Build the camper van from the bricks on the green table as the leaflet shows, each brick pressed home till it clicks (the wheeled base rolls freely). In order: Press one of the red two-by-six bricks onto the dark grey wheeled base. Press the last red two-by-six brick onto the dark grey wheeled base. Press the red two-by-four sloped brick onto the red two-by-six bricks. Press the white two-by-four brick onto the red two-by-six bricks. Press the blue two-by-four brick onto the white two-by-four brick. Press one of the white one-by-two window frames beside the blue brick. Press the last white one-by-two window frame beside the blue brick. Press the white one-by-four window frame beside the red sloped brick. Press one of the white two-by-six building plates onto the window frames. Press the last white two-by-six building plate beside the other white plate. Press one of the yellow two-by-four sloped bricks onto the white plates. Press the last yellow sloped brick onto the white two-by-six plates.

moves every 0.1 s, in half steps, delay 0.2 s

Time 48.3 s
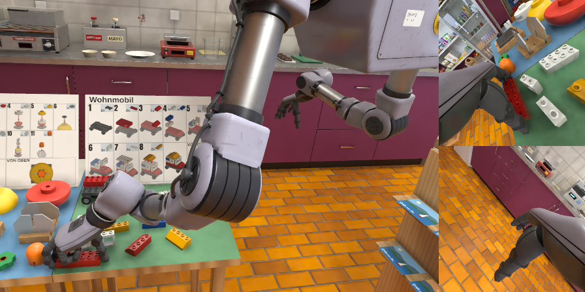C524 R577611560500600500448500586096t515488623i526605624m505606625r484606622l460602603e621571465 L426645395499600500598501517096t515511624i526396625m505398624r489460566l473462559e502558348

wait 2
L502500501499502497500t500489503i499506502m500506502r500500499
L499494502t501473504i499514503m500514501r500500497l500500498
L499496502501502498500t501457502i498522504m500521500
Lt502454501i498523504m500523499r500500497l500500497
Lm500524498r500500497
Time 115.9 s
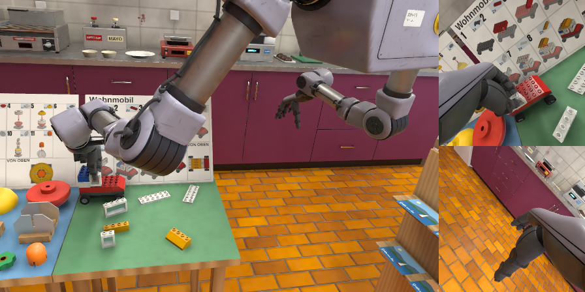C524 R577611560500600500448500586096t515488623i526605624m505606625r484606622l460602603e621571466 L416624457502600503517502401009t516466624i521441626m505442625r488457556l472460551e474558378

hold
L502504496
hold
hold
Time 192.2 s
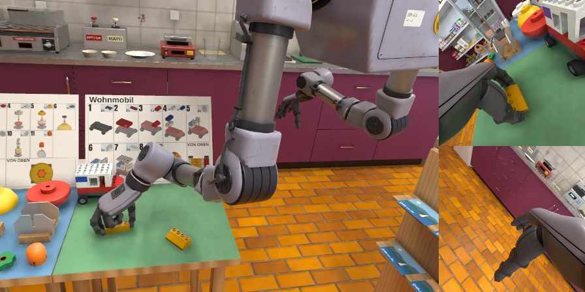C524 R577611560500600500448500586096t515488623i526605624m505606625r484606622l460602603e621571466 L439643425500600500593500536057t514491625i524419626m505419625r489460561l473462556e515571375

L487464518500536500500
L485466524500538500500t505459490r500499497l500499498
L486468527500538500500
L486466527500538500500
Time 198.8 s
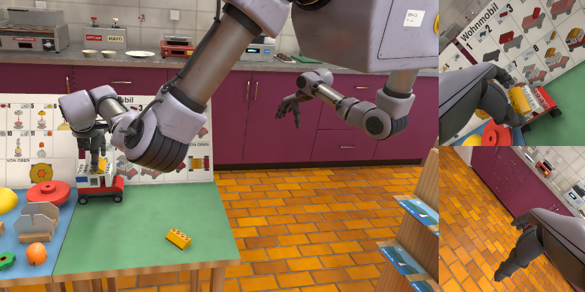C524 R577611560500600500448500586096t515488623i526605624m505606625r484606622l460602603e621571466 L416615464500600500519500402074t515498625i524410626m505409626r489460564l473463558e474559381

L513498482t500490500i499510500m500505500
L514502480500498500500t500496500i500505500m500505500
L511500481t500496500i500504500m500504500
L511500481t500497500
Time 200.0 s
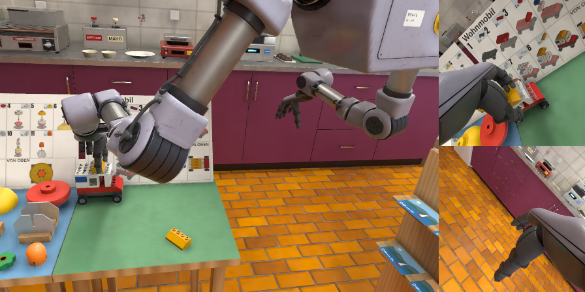C524 R577611560500600500448500586096t515488623i526605624m505606625r484606622l460602603e621571466 L421615456500600501520501402050t515486624i523421625m505421624r489460566l473463559e476557370

L509524491494500495500m500498502
L509532489
L511536485492500494500
L515538482490498493500m500497504
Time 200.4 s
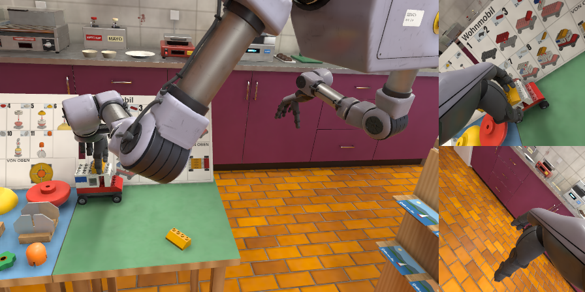C524 R577611560500600500448500586096t515488623i526605624m505606625r484606622l460602603e621571466 L421616456500600500520500402050t515486624i523421625m505422623r489460566l473463559e476558371

Lm500497505
Lm500496506
L514536480m500496507
Lm500495507
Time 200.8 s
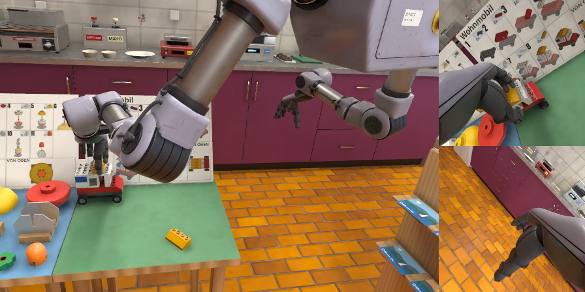C524 R576611560500600500448500586096t515488623i526605624m505606625r484606622l460602603e621571466 L421616457500600500520500402050t515486624i523421625m505422622r489460566l473463559e477558371

Lm500495507
Lm500494507
hold
L510528483492500494500
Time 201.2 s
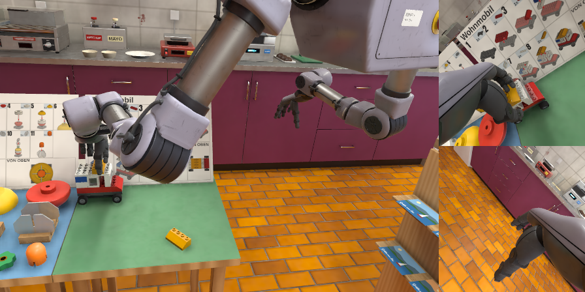C524 R576611560500600500448500586096t515488623i526605624m505606625r484606622l460602603e621571466 L421616457500600500520500402050t515486624i523421625m505423623r489460566l473463559e477558371

L506516487495500496500
L503508493497498497500
L501502498496498498500m500494504
L503492499496498498500
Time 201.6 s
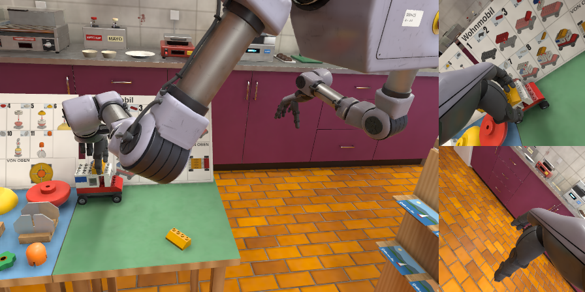C524 R577611560500600500448500586096t515488623i526605624m505606625r484606622l460602603e621572466 L421615456499600502520502402050t515486624i523421625m505422627r489460566l473463559e476557370

L508476497499496497500m500494501
L524474485498492499500m500500498
L544484470498486499500t500498500i500501500m500505496
L565502457499480497500t500502500i500498500m500501497
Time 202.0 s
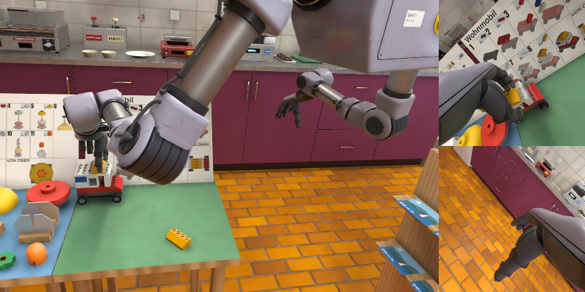C524 R577611560500600500448500586096t515488623i526605624m505606625r484606622l460602603e621572466 L422611455499600501522501403053t515486624i523421625m505416629r489460566l473463559e476556366

L580514449500476500500t500506500i501494500m500496498
L586526445500474500500t500509500i501491500m500491499
L589534444501474498500t500511500i501490500m500490499
L586538445500474500500m500493500
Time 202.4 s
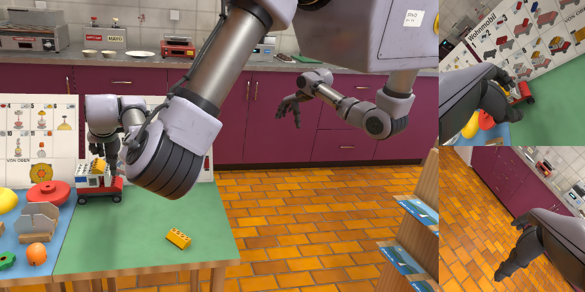C524 R577611560500600500448500586096t515488623i526605624m505606625r484606622l460602603e621571466 L437612446499600500537501407058t515489624i524417625m505416626r489460566l473463559e489556352

L584540446500474500500
L586540445500474500500
L584540446498476499500i500499500
L581542447498476499500
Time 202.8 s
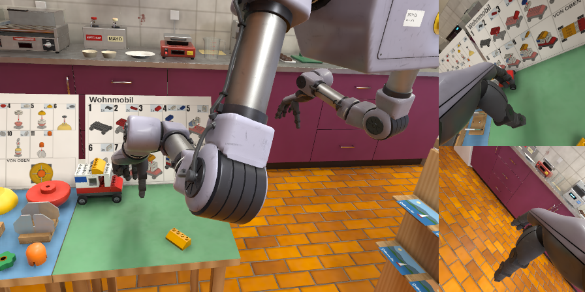C524 R577611560500600500448500586096t515488623i526605624m505606625r484606622l460602603e621571466 L455620434500600501555501417076t515499624i525409625m505408625r489460566l473463559e514557344

L580544450500474500500
L571542455500478500500
L559538461500482500500
L541532472500486500500
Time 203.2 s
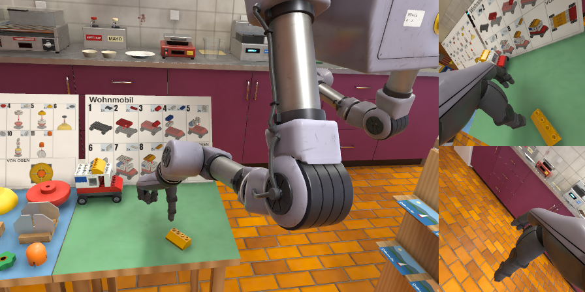C524 R577611560500600500448500586096t515488623i526605624m505606625r484606622l460602603e621571466 L473629423500600500570500429076t515499624i525408625m505408625r489460566l473463559e539554344

L527528484501488498500
L512520492
hold
hold
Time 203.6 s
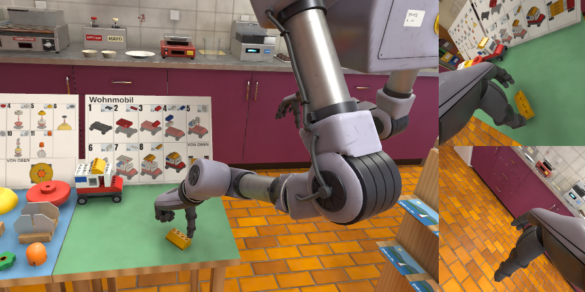C524 R577611560500600500448500586096t515488623i526605624m505606625r484606622l460602603e621571466 L482636417500600500577500436076t515499624i525408625m505408625r489460566l473463559e547553346

L500500500
hold
hold
L499516497
L499532497499498502500t500497500i500502500m500502500
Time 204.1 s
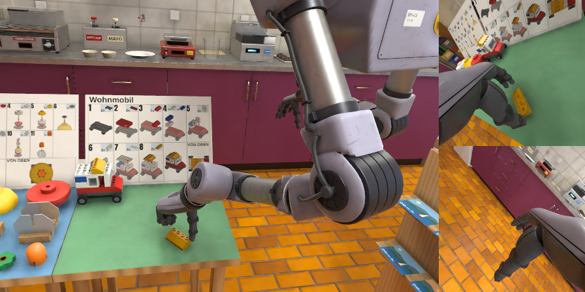C524 R577611560500600500448500586096t515488623i526605624m505606625r484606622l460602603e621571466 L482636417500600501577500436076t515499624i525408625m505408625r489460566l473463559e547553346

L499538497t500493500i500505500m500505500
L500532500i500505500m500505500
L500518500t500494500i500505500m500505500
Lt500494500i500505500m500505500
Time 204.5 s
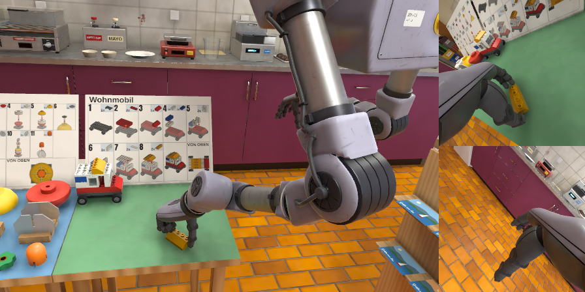C524 R577611560500600500448500586096t515488623i526605624m505606625r484606622l460602603e621571466 L482643417499600500578501437067t515493624i524412625m505412625r489460566l473463559e545555348

Lt500495500i500505500m500505500
Lt500498500i500501500m500501500
Lt501483499i500507500m500507499r500500498l500500499
Lt502468495i499514499m500514497r500500497l500500498
Lt503459490i498520498m500520495r500500497l500500497
Li498521497r500500497
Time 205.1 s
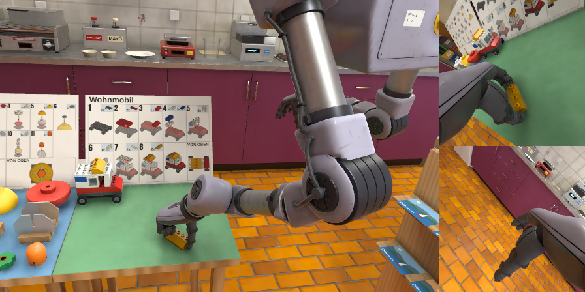C524 R577611560500600500448500586096t515488623i526605624m505606625r484606622l460602603e621571466 L482644417499600500577501437059t515489624i524416625m505415625r489460565l473463559e545555348

Lt504459489i498522497m500522495r500500497l500500498
Lt505460489r500500497l500500498
L498498499r500500497l500500498
L492484503498504499500
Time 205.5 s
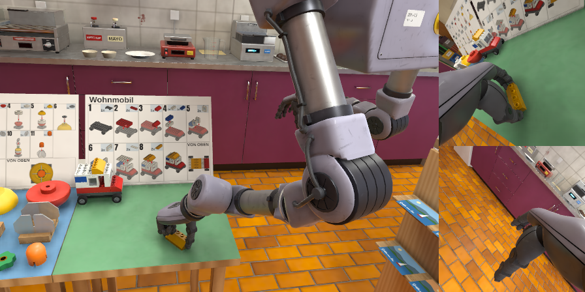C524 R577611560500600500448500586096t515488623i526605624m505606625r484606622l460602603e621571466 L482644417499600500577501437058t514488624i524416625m505415625r489460561l473463556e545555348

L485468509498506499500r500499497l500499498
L466458522500510500500
L448458533501516498500
L430454543500520500500r500499499l500499499
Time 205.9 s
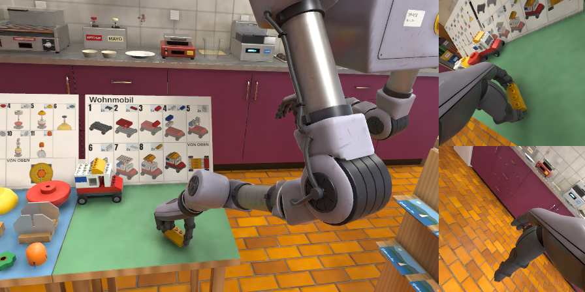C524 R577611560500600500448500586096t515488623i526605624m505606625r484606622l460602603e621571466 L479639418500600500575500434057t514488624i524416625m505415625r488459558l473462553e542555346

L418450551500522500500
L417450552500522500500
L414450553500522500500t505460489r500499499l500499499
L414450553500522500500
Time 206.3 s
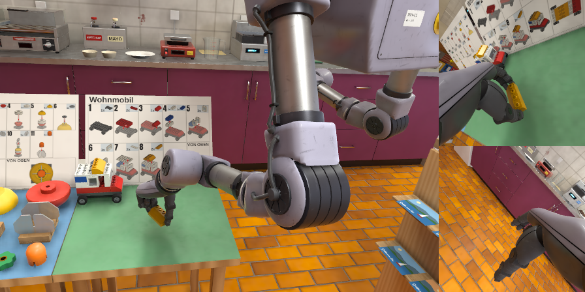C524 R577611560500600500448500586096t515488623i526605624m505606625r484606622l460602603e621571466 L464629427500600500565500424057t514488624i524416625m505415625r488458556l472461552e522558346

L417450552500522500500
L414452553500522500500
L415456552500522500500
L415460552500522500500
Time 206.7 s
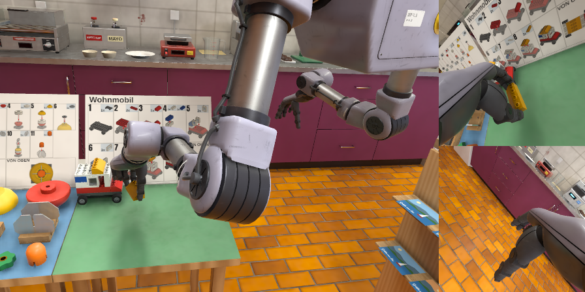C524 R577611560500600500448500586096t515488623i526605624m505606625r484606622l460602603e621571466 L445619439500600500551500414057t514488624i524416625m505416625r488457555l472460551e496558350

L413464553500522500500
L411476556500522500500
L414488555500520500500
L423498549502518501500
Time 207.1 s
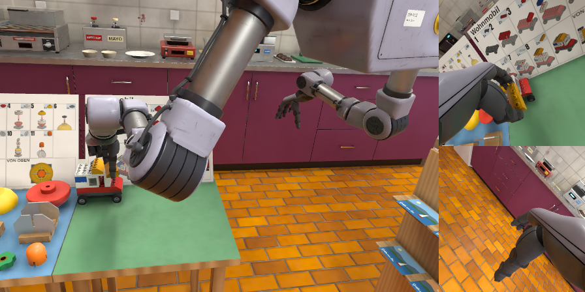C524 R577611560500600500448500586096t515488623i526605624m505606625r484606622l460602603e621571465 L426611450500600499535499406057t514488624i524416625m505416625r488457555l472460551e477556363

L436506539502516501500
L457514527499512502500
L475516517499508502500
L489512506
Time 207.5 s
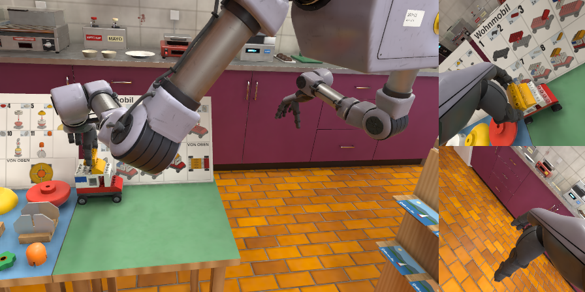C524 R577611560500600500448500586096t515488623i526605624m505606625r484606622l460602603e621571465 L410611460501600500523500403057t514488624i524416625m505416625r488457555l472460551e470556380

hold
L500502500
hold
hold
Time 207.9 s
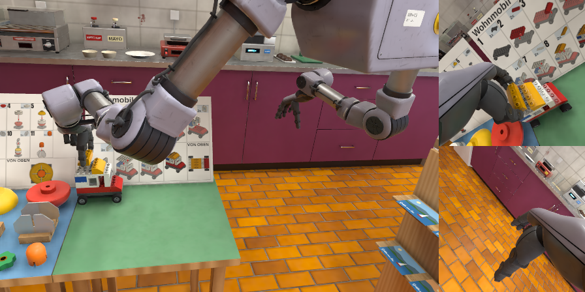C524 R577611560500600500448500586096t515488623i526605624m505606625r484606622l460602603e621571466 L408613461500600499520499402057t514488624i524416625m505416625r488457555l472460551e469556382

hold
hold
L498500499
L496504498
L496510498
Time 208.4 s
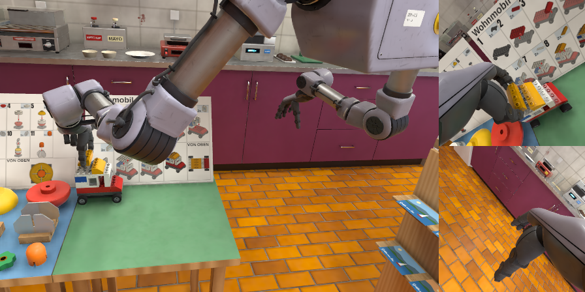C524 R577611560500600500448500586096t515488623i526605624m505606625r484606622l460602603e621571466 L408613462500600500520499402057t514488624i524416625m505416625r488457555l472460551e469556382

L500516500502500501500
L504518502
L504518500t506459489
L504512502
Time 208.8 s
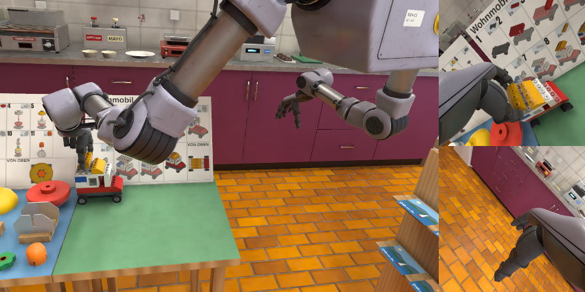C524 R577611560500600500448500586096t515488623i526605624m505606625r484606622l460602603e621571466 L408616461500600500520500402057t514488624i524416625m505416625r488457555l472460551e470557383

L502508501
L502506501
L503504499
L502504501
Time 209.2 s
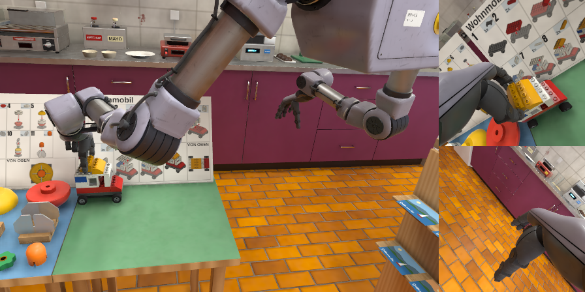C524 R577611560500600500448500586096t515488623i526605624m505606625r484606622l460602603e621571466 L408618462500600500520500402057t516488625i524416625m505416625r488457555l472460551e471557384

Lt503459488m500521495
L500504500
L501504498
hold
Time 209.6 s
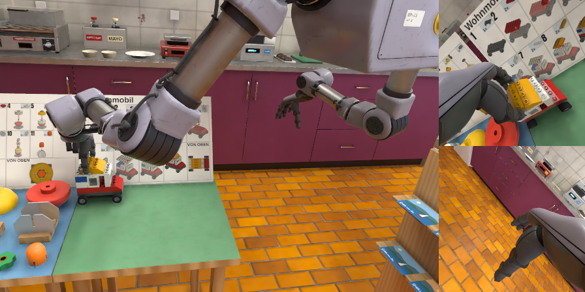C524 R577611560500600500448500586096t515488623i526605624m505606625r484606622l460602603e621571466 L409619462500600500520500402057t516488625i524416625m505416625r488457555l472460551e471558384

L502502495
hold
hold
L500502504
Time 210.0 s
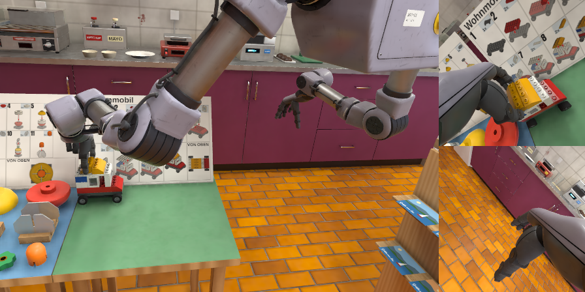C524 R577611560500600500448500586096t515488623i526605624m505606625r484606622l460602603e621571466 L409619461500600500520500402057t515488624i524416625m505416625r488457555l472460551e471558384

L499502508
hold
hold
L502502501
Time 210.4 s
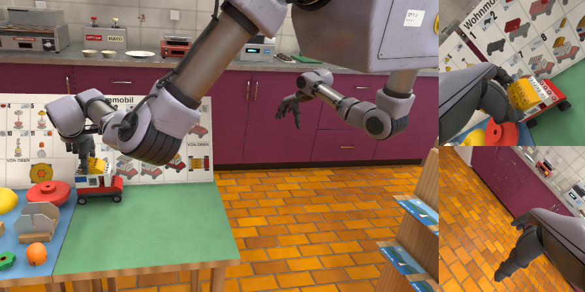C524 R577611560500600500448500586096t515488623i526605624m505606625r484606622l460602603e621571466 L409619462500600500520500402057t515489624i524416625m505416625r488457555l472460551e471558385

L503502497
L503506497
L503508499
L503508499499500497500
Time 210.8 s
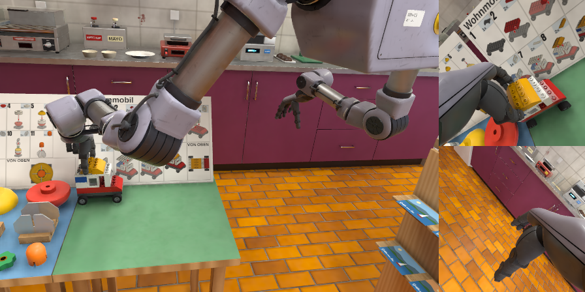C524 R577611560500600500448500586096t515488623i526605624m505606625r484606622l460602603e621571466 L409619461500600500520500402057t515489624i524416625m505416625r488457555l472460551e471558384

hold
hold
hold
Lt503459488m500520495
hold
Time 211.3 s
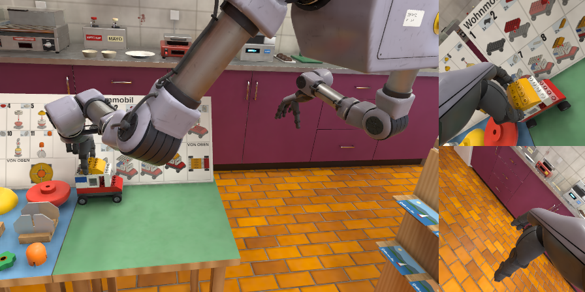C524 R577611560500600500448500586096t515488623i526605624m505606625r484606622l460602603e621571466 L409619461500600500520500402057t515488624i524416625m505416625r488457555l472460551e471558384

hold
L503504499t501472495i499514499m500513498
L501502498t500493500i500503500m500503500
L501500498t500501500i500499500m500499500
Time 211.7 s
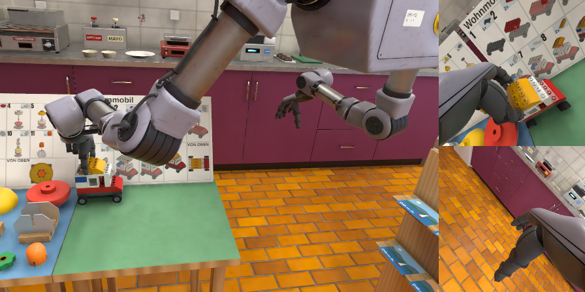C524 R577611560500600500448500586096t515488623i526605624m505606625r484606622l460602603e621571466 L409619461501600500520500402058t515489624i524416625m505416625r488457555l472460551e471558384

L500500500499500502500
hold
L500498500t500501500i500499500m500499500
Lt500503500i500497500m500497500
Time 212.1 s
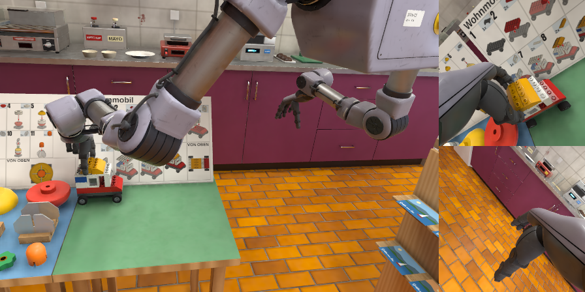C524 R577611560500600500448500586096t515488623i526605624m505606625r484606622l460602603e621571466 L409619461500600500521500402062t515491624i524414625m505414625r488457555l472460551e471558384

L498498499t500508500i501492500m500493500r500501504l500501503
L500488500m500493500r500501505l501502505
L500478500t500503500i500497500m500497500r500501505l501502506
L500474500i500501500r500501505l500501505
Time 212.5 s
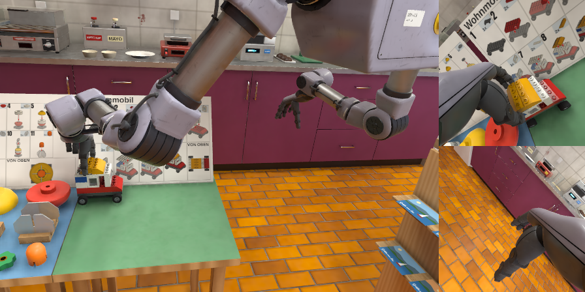C524 R577611560500600500448500586096t515488623i526605624m505606625r484606622l460602603e621571466 L409618461500600500520500402075t515498624i525407626m505408625r488458559l473461554e471558384

L499476497t500498500m500502500r500502506l500500504
L500486491t500494500i500504500m500505500l500500502
L499494482t500491500i499507500m500508500
L498500479t500495500i499510500m500510500
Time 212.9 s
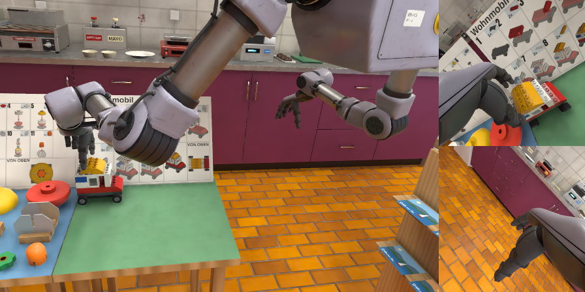C524 R577611560500600500448500586096t515488623i526605624m505606625r484606622l460602603e621571466 L409613460500600500521500402072t515496624i525409625m505409625r489460566l473462560e470556381

L496500479t500496500i500505500m500505500
L499502478t500496500i500504500m500505500
L499502478t500496500i500504500
L499500482t500492500i500505500m500505499r500500499l500500499
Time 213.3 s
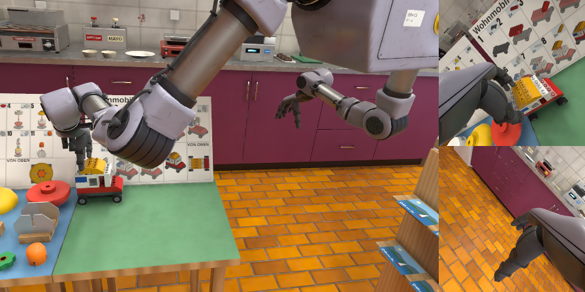C524 R577611560500600500448500586096t515488623i526605624m505606625r484606622l460602603e621571466 L408613456500600500520500402056t515489624i524417625m505418626r489460566l473462560e469554376

L499500488t499500500i500501500m500501500r500499500l500501500
L498504495t500501500i500500499l500500501
L499510497t500502500i500499500l500500501
L503512499
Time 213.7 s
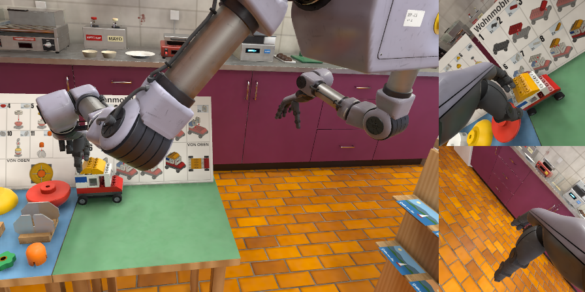C524 R577611560500600500448500586096t515488623i526605624m505606625r484606622l460602603e621571466 L408614453500600500520500402050t515486624i523421625m505421625r489460566l473463560e468553373

L503512499
L502514496498500499500r500501500
L505518494496500498500i500499500
L509526491495500498500
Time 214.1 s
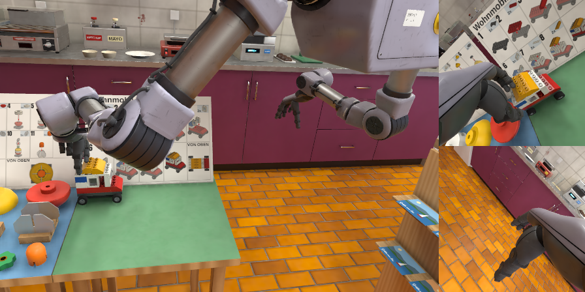C524 R577611560500600500448500586096t515488623i526605624m505606625r484606622l460602603e621571466 L408615453500600501520501402050t515486624i523422625m505421626r489460566l473463560e469553373

L512534488492498499500
L514538484490498498500i500499501
L515540482488500497500
L515542482
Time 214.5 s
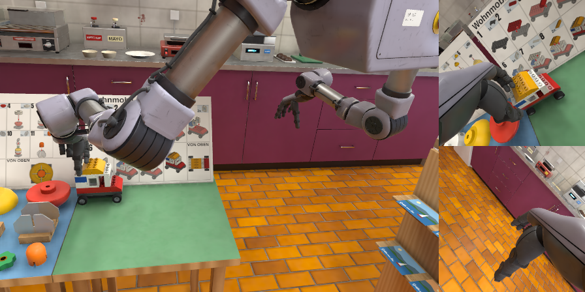C524 R576611560500600500448500586096t515488623i526605624m505606625r484606622l460602603e621571466 L408616453500600500521500402050t515486624i523421624m505421626r489460566l473463560e469554373

Li500499502
Li500498503
hold
hold
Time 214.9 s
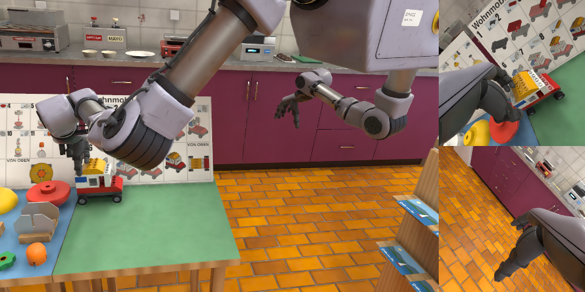C524 R576611560500600500448500586096t515488623i526605624m505606625r484606622l460602603e621571466 L408616453500600501520501402050t515486624i523422624m505421626r489460566l473463560e469554373

Li500496502
hold
L512534483488498497500
L509518489492500499500i500495502
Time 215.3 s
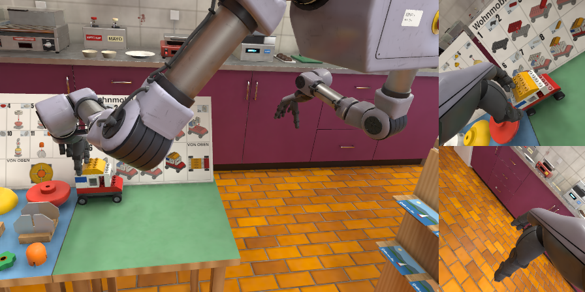C524 R576611560500600500448500586096t515488623i526605624m505606625r484606622l460602603e621571466 L408616453500600501520501402050t515486624i523422625m505421626r489460566l473463560e469554373

L505508494495500502500
L500500500497500503500
L498488504
L498474504i500499500
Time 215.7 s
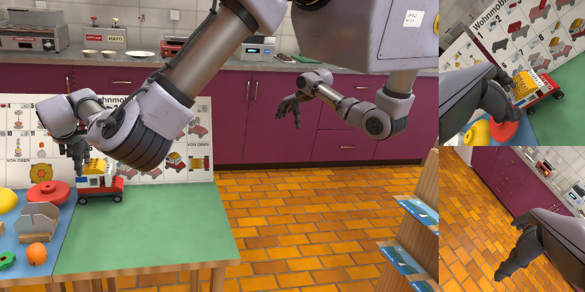C524 R577611560500600500448500586096t515488623i526605624m505606625r484606622l460602603e621572466 L408615452500600501521501402051t515486624i524419627m505421626r489460566l473463560e469553372

L499458502i500502499
L498448499i500503498
L498436499
L500430500
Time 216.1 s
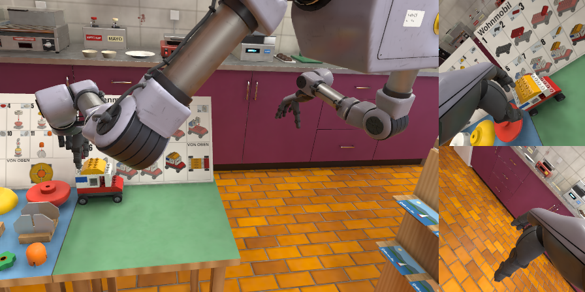C524 R577611560500600500448500586096t515488623i526605624m505606625r484606622l460602603e621572466 L408607453500600500520500402051t515486624i523420626m505421626r489460566l473463560e466550369

L501434498501500498500
L501444498
L500454500
L501464503
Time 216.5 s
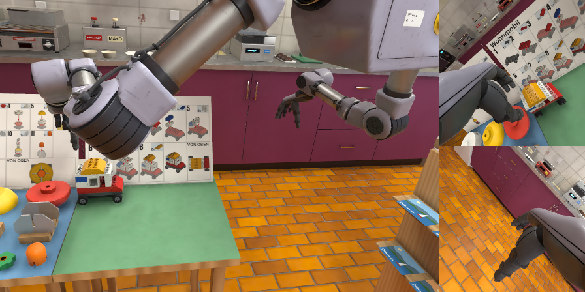C524 R577611560500600500448500586096t515488623i526605624m505606625r484606622l460602603e621571466 L408593453500600500521500402050t515486624i523421625m505421626r489460566l473463560e460542363

L500482500
L500494500
hold
hold
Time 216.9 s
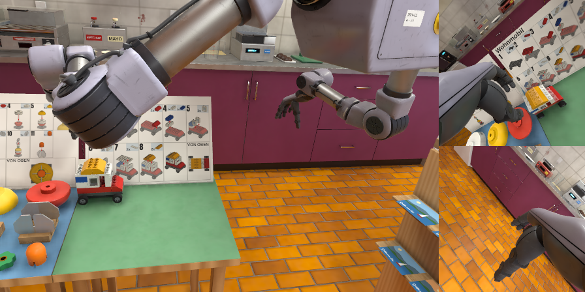C524 R577611560500600500448500586096t515488623i526605624m505606625r484606622l460602603e621571466 L408587453500600500521500402050t515486624i523421625m505421626r489460566l473463560e458538362

hold
hold
hold
hold
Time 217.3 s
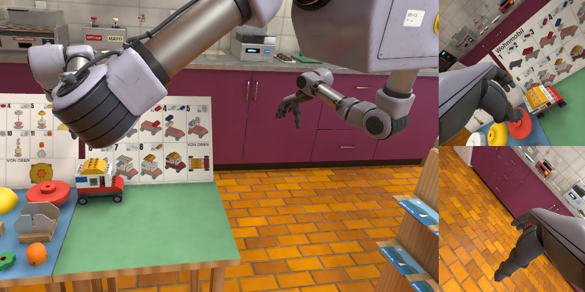C524 R577611560500600500448500586096t515488623i526605624m505606625r484606622l460602603e621571466 L408587453500600500521500402050t515486624i523421625m505421626r489460566l473463560e458538362

hold
hold
hold
hold
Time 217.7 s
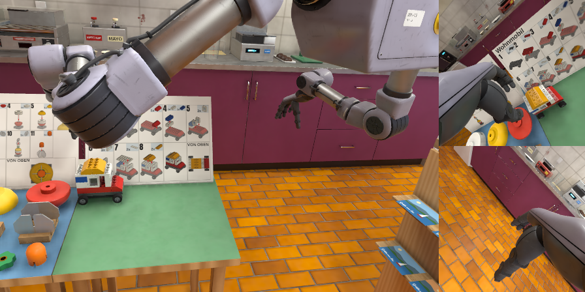C524 R577611560500600500448500586096t515488623i526605624m505606625r484606622l460602603e621571466 L408587453500600500521500402050t515486624i523421625m505421626r489460566l473463560e458538362

done
